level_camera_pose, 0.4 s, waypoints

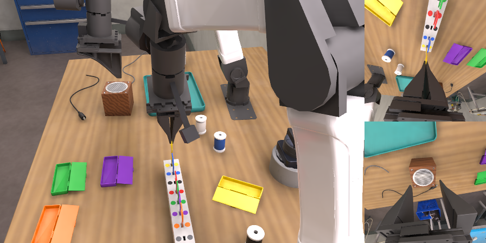R -168 360 750, -10 99 -6, 16 -4 -99, 62. L -26 381 486, -4 97 23, -99 -1 -14, 1. Camera 1285, -1 58 82, 100 1 0
R458590438490599494516496401062 L493595371496597523401499486001

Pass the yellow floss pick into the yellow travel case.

R467585425486595473552484416053 L496584370486593535401484502000
